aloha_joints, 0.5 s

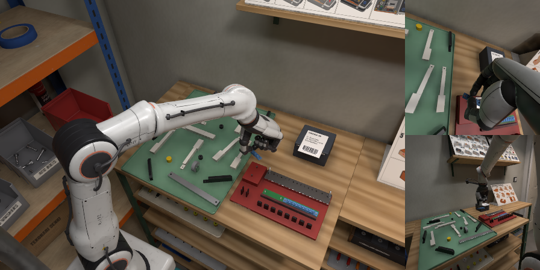R joints 23 7 104 -18 51 -3, 579 -212 988, -17 11 -98, 84 -51 -20, 0, tips 24 52 155, 26 77 157, 9 62 97, -14 58 86, -31 57 79. Torso joints 443. Base. Camera -86 -450 1801, 58 38 -71, 47 -88 -9
[0.410, 0.118, 1.815, -0.309, 0.894, -0.058, 0.00, 0.024, 0.052, 0.155, 0.026, 0.077, 0.157, 0.009, 0.062, 0.097, -0.014, 0.058, 0.086, -0.031, 0.057, 0.079, 0.443, 0.000, 0.000, 0.000]

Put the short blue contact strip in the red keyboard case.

[0.683, 0.150, 1.842, 0.078, 0.921, -0.977, 0.00, 0.025, 0.056, 0.154, 0.027, 0.074, 0.155, 0.009, 0.062, 0.097, -0.015, 0.058, 0.086, -0.030, 0.057, 0.079, 0.443, 0.000, 0.000, 0.000]
